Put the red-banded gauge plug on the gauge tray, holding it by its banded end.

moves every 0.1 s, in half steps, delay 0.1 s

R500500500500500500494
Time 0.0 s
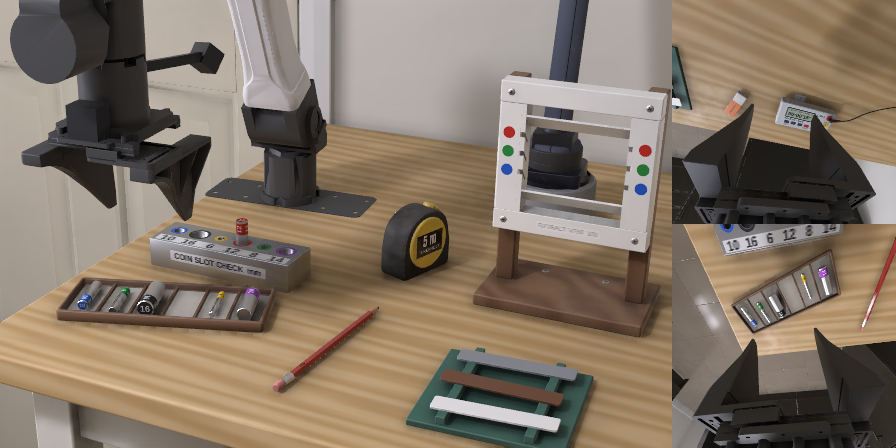C522 R458596482502600503594499465075 L596598431500600502594501466075

R500500500500504500500
R500500503498510499492
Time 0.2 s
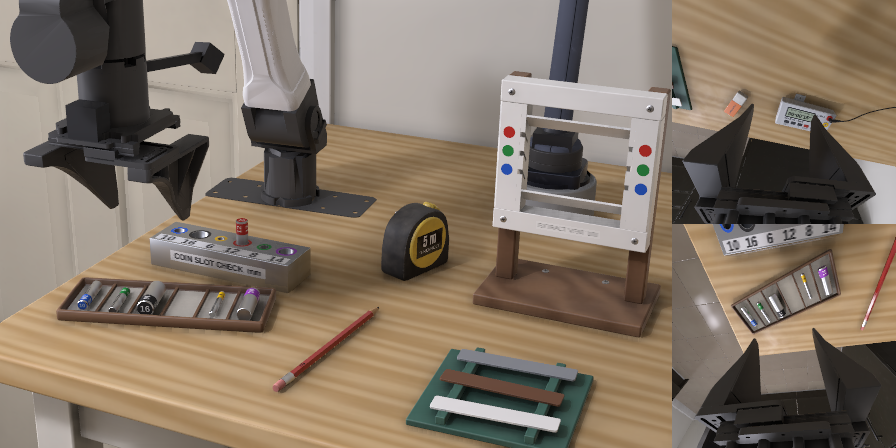C522 R458596482502600503594499465069 L596598431500600502594501466075

R504502508498520499500
R506504515500532497494
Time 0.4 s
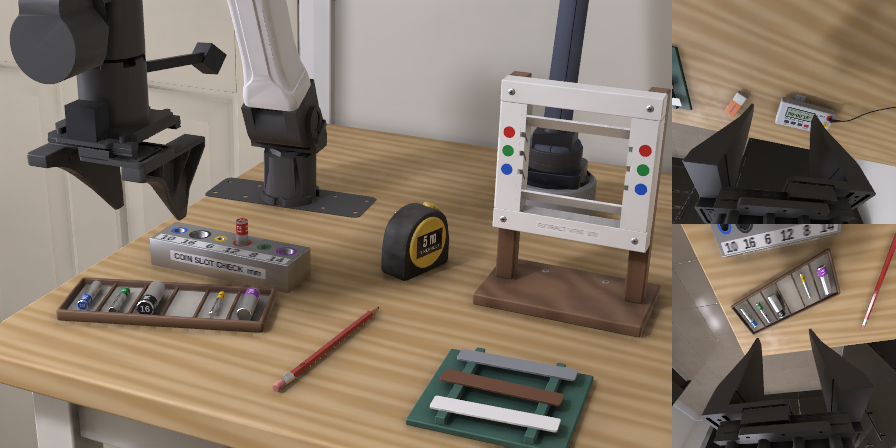C522 R458596482502600503593499462063 L596598431500600502594501466075

R510502520501540498500
R512498521501544498494
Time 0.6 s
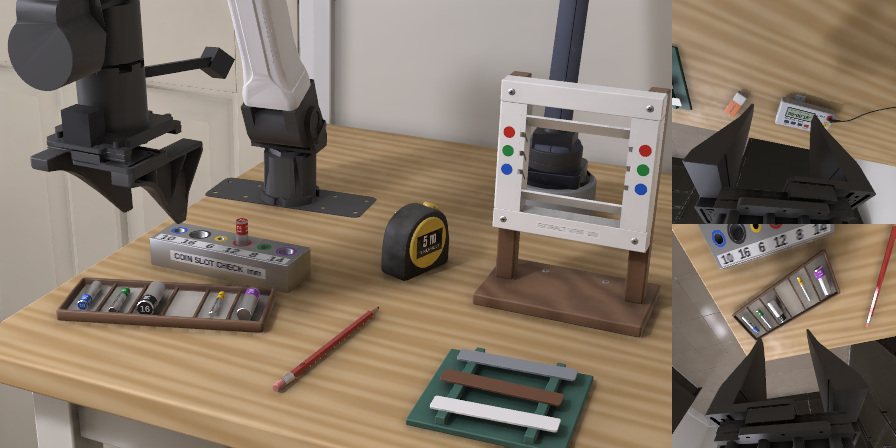C522 R459597484504600504586499449057 L596598431500600502594501466075

R513498522501544496500
R513498522502544494494
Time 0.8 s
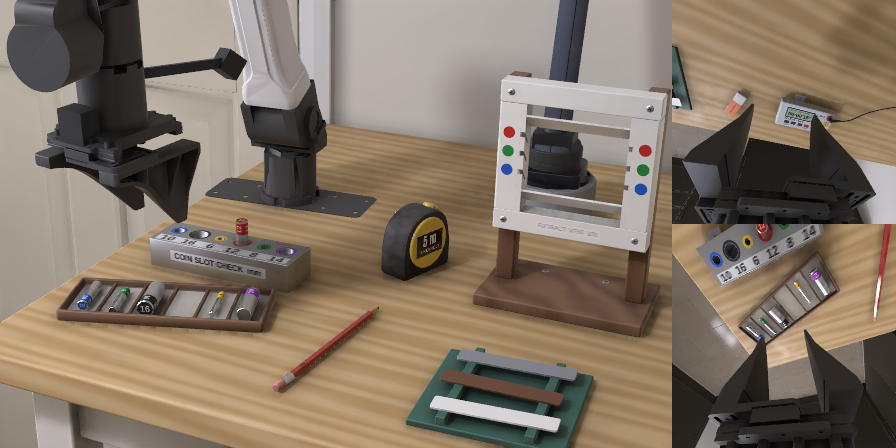C522 R460598486505600505580499441051 L596598431500600502594501466075

R513500525503544492500
R515500526503544492493
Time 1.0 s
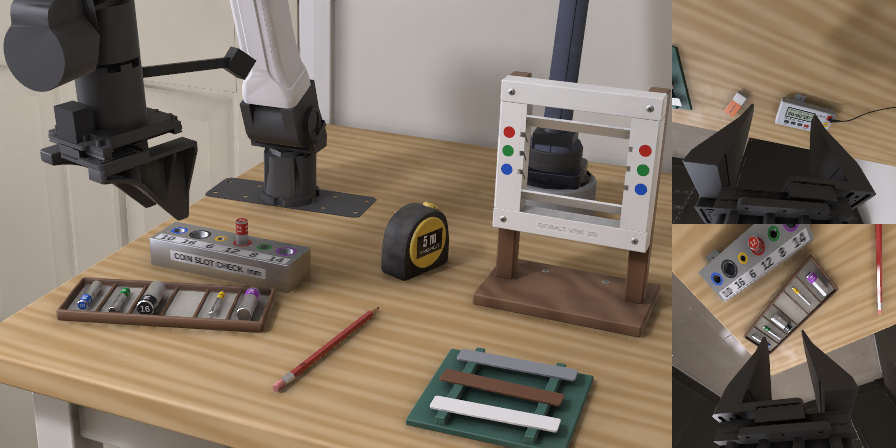C522 R461598488508600506571499430045 L596598431500600502594501466075

R515500529504544491500
R515500529506544489494
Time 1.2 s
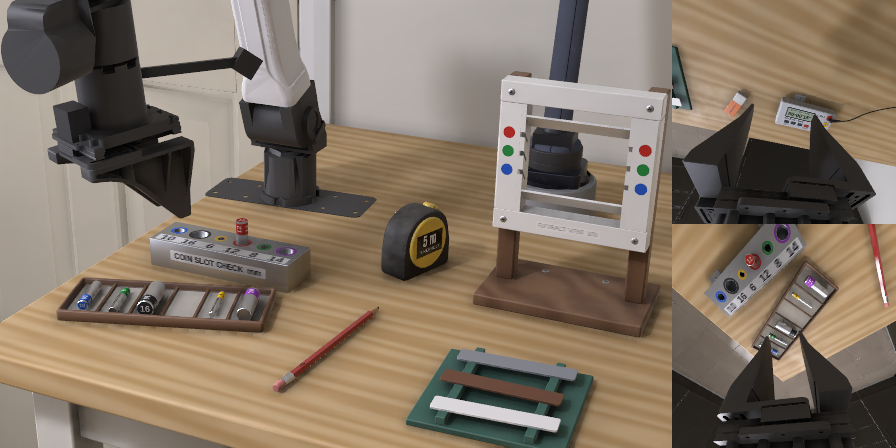C522 R463598491512599507558499419038 L596598431500600502594501466075

R515502529505542486500
R518502529504542485500
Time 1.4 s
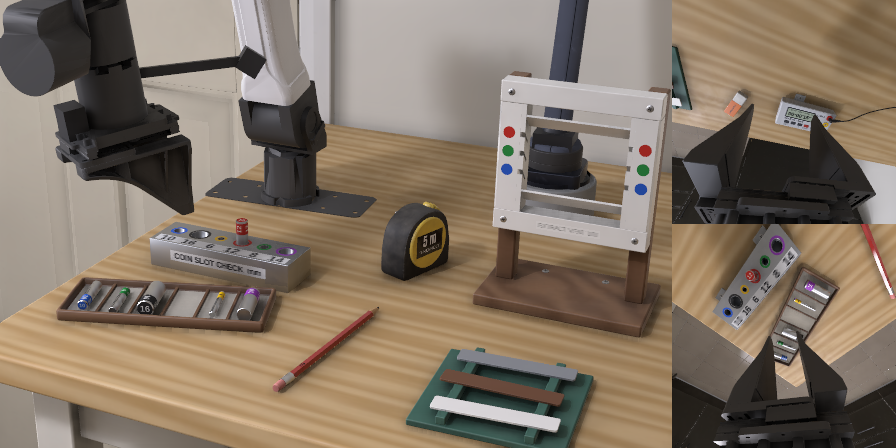C522 R464599493516599507549499413032 L596598431500600502594501466075

R519504532503540482500
R520504533506538479500
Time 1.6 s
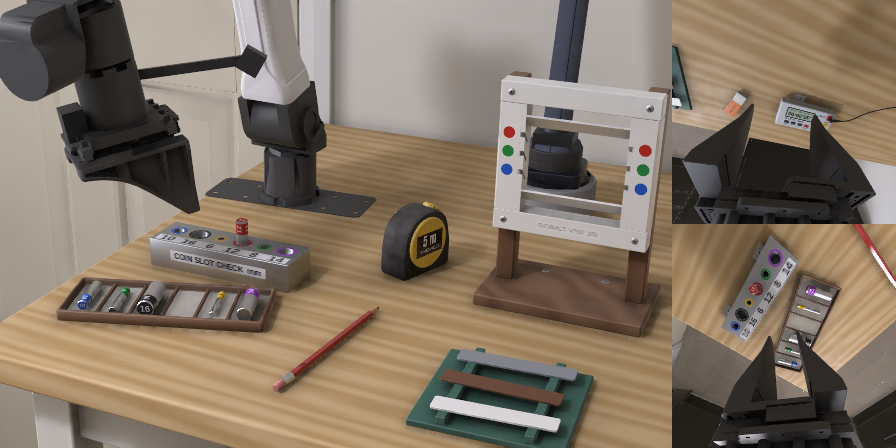C522 R466599497523597507535498406032 L596598431500600502594501466075

R519504534505536476500
R520506533503536472500
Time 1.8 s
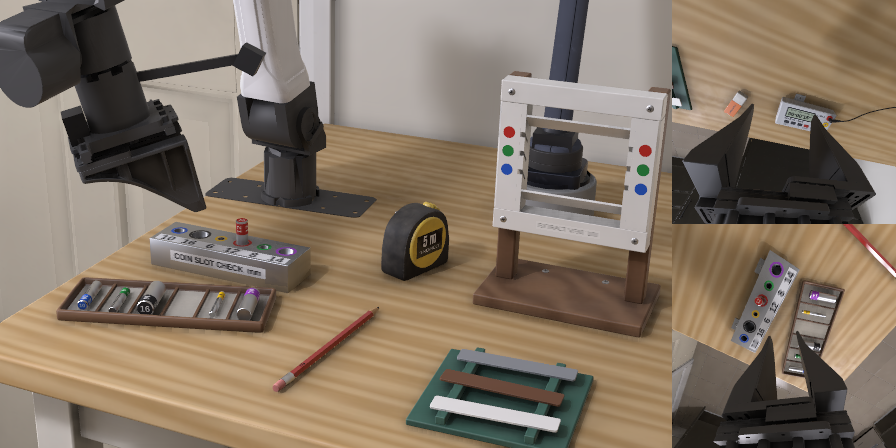C522 R468600500531595506523499403032 L596598431500600502594501466075

R522508534504530468500
R522512534504526465500
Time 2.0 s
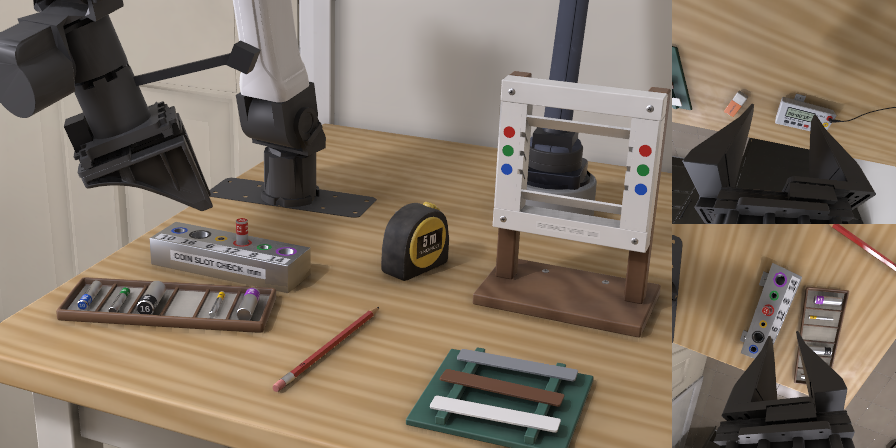C522 R469601503538592505515498401032 L596598431500600502594501466075

R521512531503520462500
R521510531505516461500
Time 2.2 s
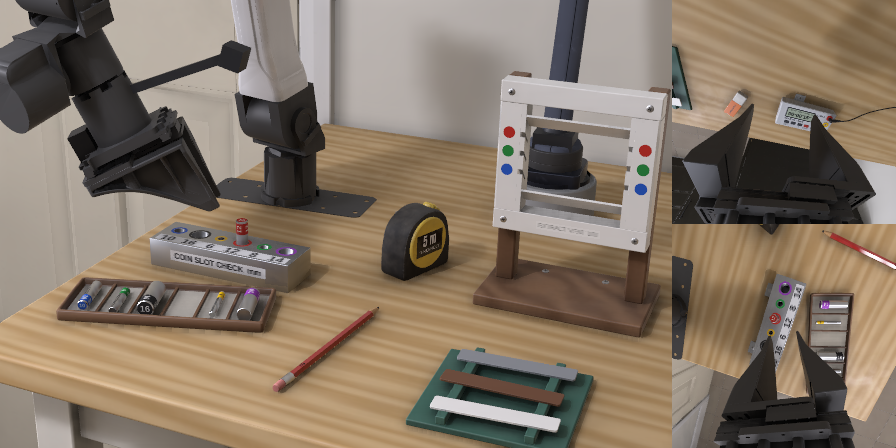C522 R471602506548588502508498400032 L596598431500600502594501466075

R519508524504512465500
R514508518503508472500
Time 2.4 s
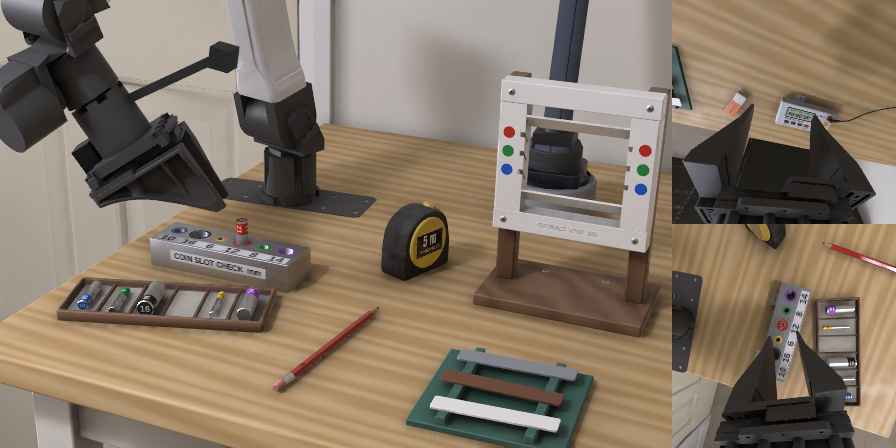C522 R473603508560580500502498400032 L596598431500600502594501466075

R509506512502506481500
hold
